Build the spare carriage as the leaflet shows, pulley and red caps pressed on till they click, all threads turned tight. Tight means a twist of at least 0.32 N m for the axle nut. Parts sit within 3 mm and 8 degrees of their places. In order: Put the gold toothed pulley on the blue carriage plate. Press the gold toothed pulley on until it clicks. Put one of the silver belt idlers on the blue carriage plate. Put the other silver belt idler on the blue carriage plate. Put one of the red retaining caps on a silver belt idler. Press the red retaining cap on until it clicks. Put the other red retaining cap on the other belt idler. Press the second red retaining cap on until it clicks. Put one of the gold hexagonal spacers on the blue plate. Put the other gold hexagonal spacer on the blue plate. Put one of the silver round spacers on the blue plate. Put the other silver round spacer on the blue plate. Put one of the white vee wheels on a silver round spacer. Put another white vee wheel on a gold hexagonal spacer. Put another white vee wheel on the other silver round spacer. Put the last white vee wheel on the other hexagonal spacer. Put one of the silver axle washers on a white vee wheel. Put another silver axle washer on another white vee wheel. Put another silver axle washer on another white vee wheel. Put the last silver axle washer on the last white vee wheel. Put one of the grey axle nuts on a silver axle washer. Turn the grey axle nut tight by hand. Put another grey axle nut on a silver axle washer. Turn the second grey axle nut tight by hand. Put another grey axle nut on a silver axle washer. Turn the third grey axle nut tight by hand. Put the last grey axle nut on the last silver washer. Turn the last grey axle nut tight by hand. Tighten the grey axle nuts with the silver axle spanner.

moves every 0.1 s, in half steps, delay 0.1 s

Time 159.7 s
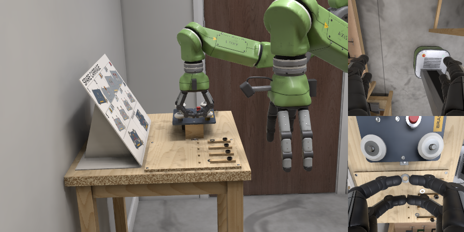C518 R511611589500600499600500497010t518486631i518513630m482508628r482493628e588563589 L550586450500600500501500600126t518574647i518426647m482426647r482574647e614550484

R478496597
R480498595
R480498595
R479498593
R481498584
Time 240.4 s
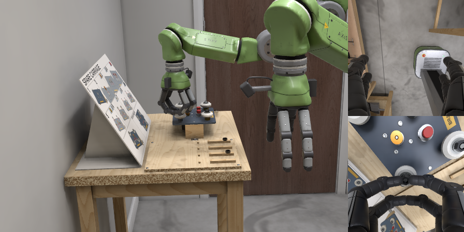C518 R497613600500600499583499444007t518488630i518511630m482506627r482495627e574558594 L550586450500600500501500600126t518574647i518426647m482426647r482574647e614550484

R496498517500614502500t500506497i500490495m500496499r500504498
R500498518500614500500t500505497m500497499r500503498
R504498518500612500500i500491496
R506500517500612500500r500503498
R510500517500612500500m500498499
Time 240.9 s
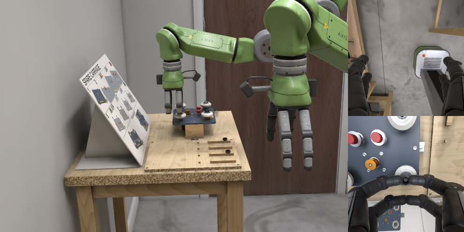C518 R495612604500600500495500400008t519488630i518512630m482506628r482494628e572559596 L550586450500600500501500600126t518574647i518426647m482426647r482574647e614550484

R514498515500612500500i500492496
R517500512500612500500
R519500508500614500500
R519498506500612500500
R520498502500612500500
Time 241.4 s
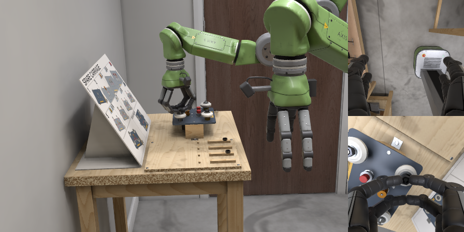C518 R498613608500600500412500453008t519488630i518512631m482506628r482494628e574562597 L550586450500600500501500600126t518574647i518426647m482426647r482574647e614550484

R520500498500614500500i500491495m500497498
R519500494500614500500
R517498492500604500500
R512498495500566500500
R506500497500526500500
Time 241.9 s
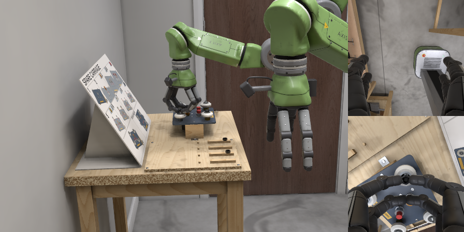C518 R503613607500600500419500559008t519488630i518512630m482506628r482494628e578566597 L550586450500600500501500600126t518574647i518426647m482426647r482574647e614550484

hold
R502498500
Rt500504498i500492496
R502498500500496500500t500501500i500497499m500499500r500501500
R500498502500484500500t500499500i500501500m500501500r500499500
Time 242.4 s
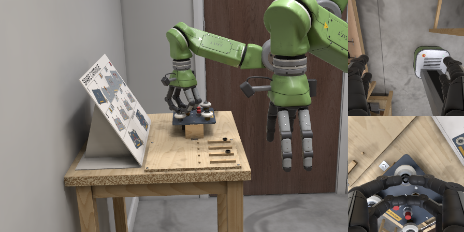C518 R503613607500600500426500568008t519488630i518512630m482506628r482494628e578566597 L550586450500600500501500600126t518574647i518426647m482426647r482574647e614550484

R494498505500444500500t500499500i500501500
R489500507500404500500t500498500i500502500m500502500r500498500
R484500506500386500500t500497500i500502500m500503500r500497500
R484498502500380500500t500496500i500503500m500504500r500496500
R484498498500380500500t500496499i500503499
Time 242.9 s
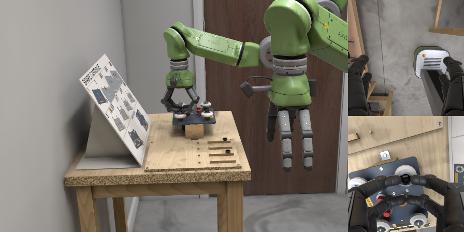C518 R501613608500600500401500515014t519485630i518515631m482509628r482492628e576564597 L550586450500600500501500600126t518574647i518426647m482426647r482574647e614550484

R485498495500380502500t500499499m500504500r500496500
R487498491500380502500t500501500i500501500m500504501r500495501
R489498487500380500500i500499500m500504502r500496502
R492498485500380500500m500503502r500497502
R496498484500380500500i500499500
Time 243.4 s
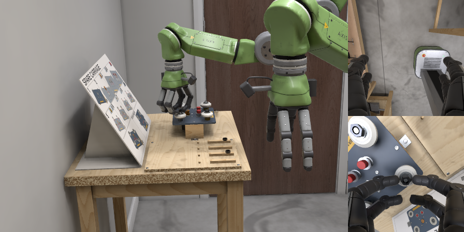C518 R497613607500600500433500426019t519483630i518518630m482514628r482486629e572560597 L550586450500600500501500600126t518574647i518426647m482426647r482574647e614550484

R500498482500380500500r500499501
R502496482500380502500
R506498481500380502500m500501500r500499500
R512500485500380500500
R515498486500382500500
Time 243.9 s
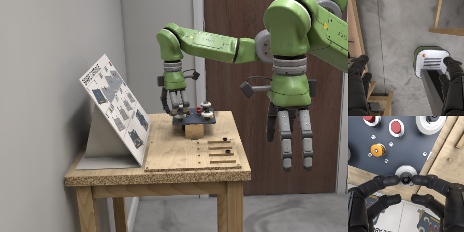C518 R496613602500600500546500411017t519483630i518517630m482516630r482484631e573558595 L550586450500600500501500600126t518574647i518426647m482426647r482574647e614550484

R517498490500380500500
R519500492500382500500
R522500496500380500500
R520498500500380500500
R519498506500380500500
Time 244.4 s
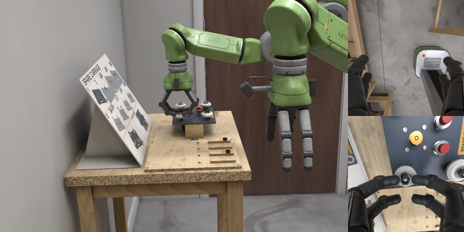C518 R500613599500600500600500499017t519483630i518517630m482517630r482483630e577559594 L550586450500600500501500600126t518574647i518426647m482426647r482574647e614550484

R519498508500380500500
R517498512500380500500
R514500515500380500500
R510500517500388500500
R505498512500428500500
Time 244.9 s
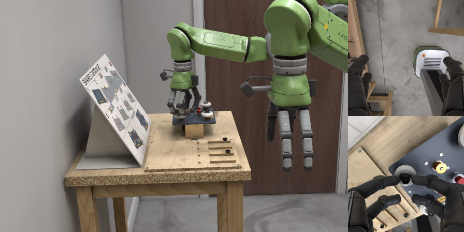C518 R504613602500600500547500589017t519483630i518517630m482517630r482483630e581557594 L550586450500600500501500600126t518574647i518426647m482426647r482574647e614550484

R502498504500472500500
Re498488500 Le498502500
hold
hold
R504500500500502500500t500503500i500498500m500498500r500503500
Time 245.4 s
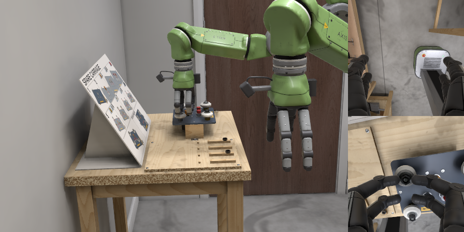C518 R504612603500600500516500599017t519483630i518517630m482517630r482483630e581555595 L550585450500600500501500600126t518574647i518426647m482426647r482574647e614550484

R502498500500510500500t500505500i500495500m500496500r500505500
R500498496500538500500
R497498490500570500500t500504500i500495500m500496500r500505500
R495498486500594500500t500499500i500499500m500499500r500501500
R493500489500606500500t500505496i500491494m500492495r500508495
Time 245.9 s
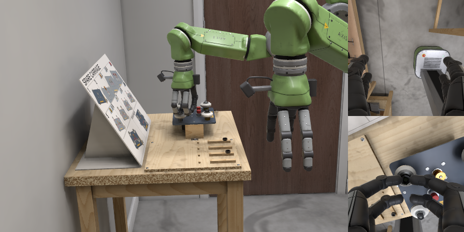C518 R504613602500600500542500591011t519487631i518513631m482513630r482488630e581556594 L550586450500600500501500600126t518574647i518426647m482426647r482574647e614550484

R489500491500612500500t500510492i500482488m500485490r500515489
R485498491500614500500t500513492i500480487m500483489r500517488
R485498495500614500500i500481487m500488493r500512493
R486498499500612500500t499514492i500479487m500488494
R486498503500612500500t499513492i500480488m500489495r500511494
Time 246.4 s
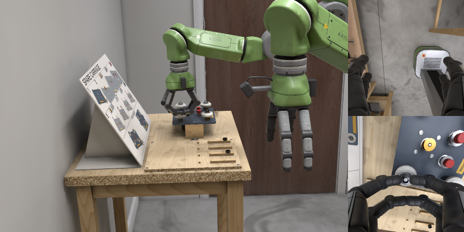C518 R501613599500600500599500513010t519487631i518513630m482506626r482495626e577557594 L550586450500600500501500600126t518574647i518426647m482426647r482574647e614550484

R487500507500612500500t500512492i500482489m500491495r500510494
R487500509500614500500t501511493i500484490m500492496r500509495
R489500513500614500500t501509494i500485492m500494497r500507496
R493500515500612500500t500509495i500487493m500495498r500506497
R496498517500614500500t499508495m500496498r500505497
